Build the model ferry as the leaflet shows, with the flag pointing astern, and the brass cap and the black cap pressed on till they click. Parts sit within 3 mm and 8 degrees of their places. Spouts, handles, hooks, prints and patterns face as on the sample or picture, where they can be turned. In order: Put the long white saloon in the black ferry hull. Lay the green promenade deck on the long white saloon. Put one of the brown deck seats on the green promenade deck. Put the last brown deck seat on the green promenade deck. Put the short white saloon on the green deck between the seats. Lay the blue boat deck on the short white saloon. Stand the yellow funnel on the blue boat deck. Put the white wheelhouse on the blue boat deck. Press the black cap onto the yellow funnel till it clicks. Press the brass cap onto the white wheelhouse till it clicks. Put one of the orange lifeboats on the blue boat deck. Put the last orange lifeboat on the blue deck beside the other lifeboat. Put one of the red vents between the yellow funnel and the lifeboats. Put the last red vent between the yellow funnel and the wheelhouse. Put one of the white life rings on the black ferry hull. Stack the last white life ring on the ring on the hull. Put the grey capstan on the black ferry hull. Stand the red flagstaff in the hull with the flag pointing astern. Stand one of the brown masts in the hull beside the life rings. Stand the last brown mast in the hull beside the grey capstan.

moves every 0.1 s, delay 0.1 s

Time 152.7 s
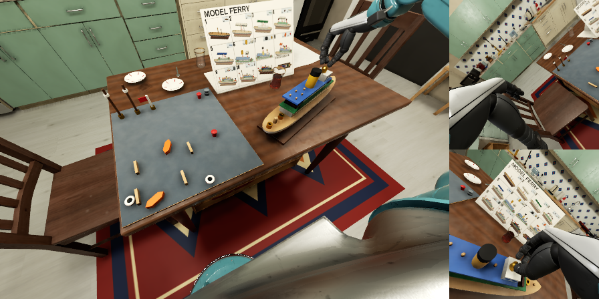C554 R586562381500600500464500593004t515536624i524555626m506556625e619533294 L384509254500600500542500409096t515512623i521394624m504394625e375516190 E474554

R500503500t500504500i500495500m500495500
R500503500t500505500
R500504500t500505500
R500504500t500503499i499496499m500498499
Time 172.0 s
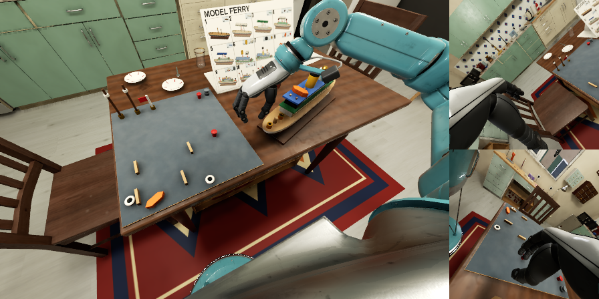C554 R518575329501600499400501492030t515524625i524569625m507569625e606539308 L384509254500600500542500409096t515512623i521394624m504394625e374516190 E474554

R453514467500517501500
R454515466500517501500
R454514466500517501500
R454514466500517500500
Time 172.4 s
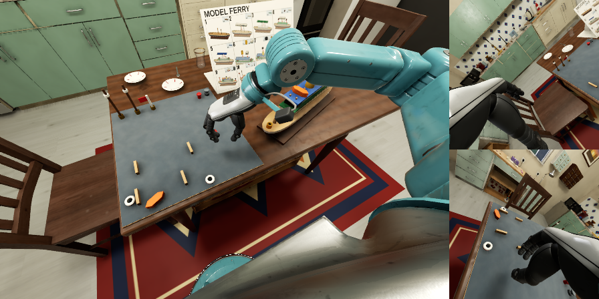C554 R496582313500600499402500519030t515524625i524569625m507569625e589543319 L384509254500600500542500409096t515512623i521394624m504394625e374516190 E474554

R454514467501518500500
R453513467501518501500e426513515
R454513467500518501500e423512507
R454514467500517501500e421513498
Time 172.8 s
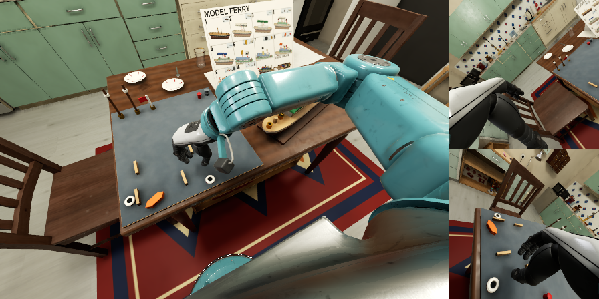C554 R477587300500600500409500542030t515524625i524569625m507569625e559548326 L384509254500600500542500409096t515512623i521394624m504394625e374516190 E474554

R455514468500517500500e424514489
R458513469500516500500e430512482
R466512474501512500500
R477514483501508501500
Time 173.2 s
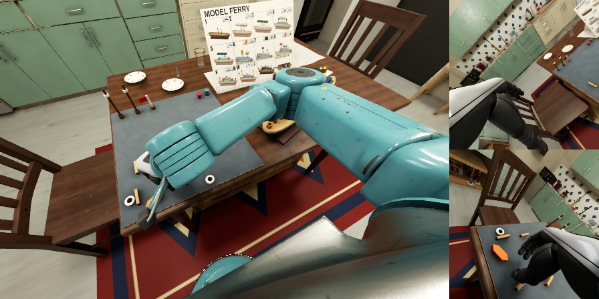C554 R461592289500600500420500560030t515524625i524569625m507569625e535552322 L384509254500600500542500409096t515512623i521394624m504394625e375516190 E474554

R487512491500504501500
hold
hold
R500500500500500500500
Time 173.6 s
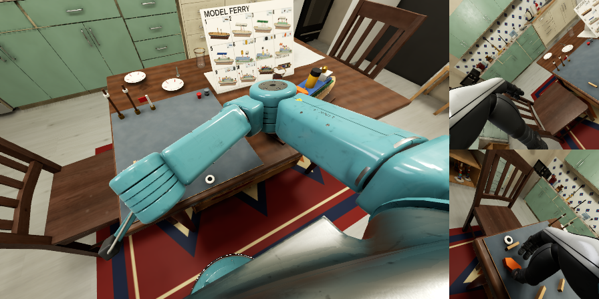C554 R454597284500600500425500566030t515524625i524569625m507569625e526556318 L384509254500600500542500409096t515512623i521394624m504394625e374516190 E474554

hold
hold
R500505500
R500509500
R500511500
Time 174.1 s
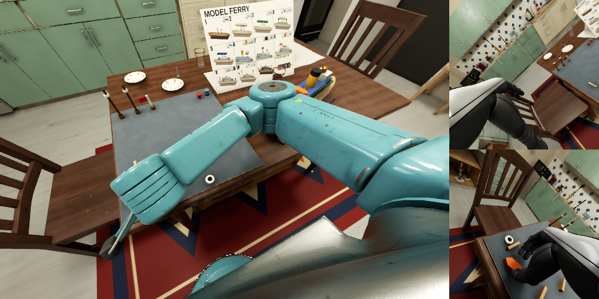C554 R454599284500600500425500566030t515524625i524569625m507569625e526557318 L384509254500600500542500409096t515512623i521394624m504394625e374516190 E474554

R500510500t500504500i500498500m500497500
R500509500t500507500i500495500m500495500
R500507500
R500504500t500506500i500495500m500495500
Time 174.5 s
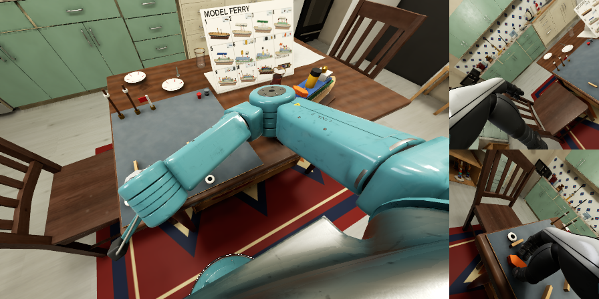C554 R454602284500600500425500566021t515530625i524566625m507565625e526559317 L384509254500600500542500409096t515512623i521394624m504394625e374516190 E474554

R500502500t500505500i500495500m500495500
Rt500501500i500495500m500495500
Rt501504499i500499500m500499500
Rt501509497i499498499m499498498
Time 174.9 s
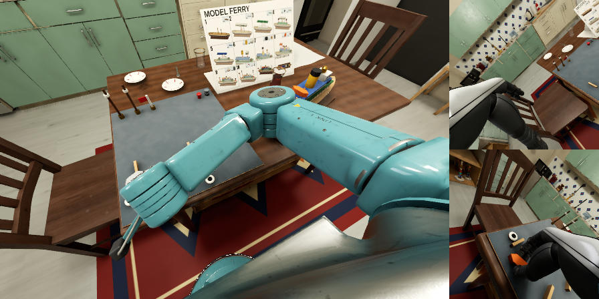C554 R454603284500600500425500566017t515530625i524562626m507562626e527559317 L384509254500600500542500409096t515512623i521394624m504394625e374516190 E474554

Rt502514495i499497498m499497497
Rt501513496i499495498m499495498
Ri499493498m500494498
hold
